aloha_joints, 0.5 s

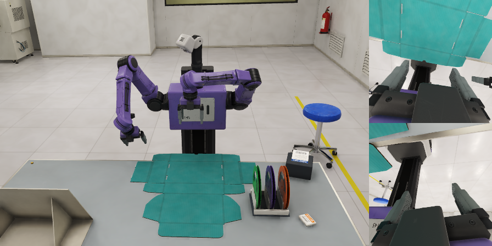R joints 166 24 -11 120 8 -91 25, 303 -338 871, -54 14 -83, -3 -99 -15, 94. L joints 134 12 78 83 95 115 -149, 424 -27 1051, 0 0 -100, 0 -100 0, 94. Torso joints 604. Base. Camera 1929 35 1744, -90 -6 -42, -5 100 -3
[2.342, 0.201, 1.362, 1.456, 1.656, 2.005, -2.607, 1.00, 2.898, 0.426, -0.198, 2.095, 0.144, -1.597, 0.442, 1.00, 0.604, 0.000, 0.000, 0.000]

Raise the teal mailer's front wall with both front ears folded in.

[2.342, 0.200, 1.361, 1.455, 1.656, 2.005, -2.607, 1.00, 2.887, 0.888, 0.274, 2.306, -0.333, -1.491, 1.035, 1.00, 0.605, 0.000, 0.000, 0.000]
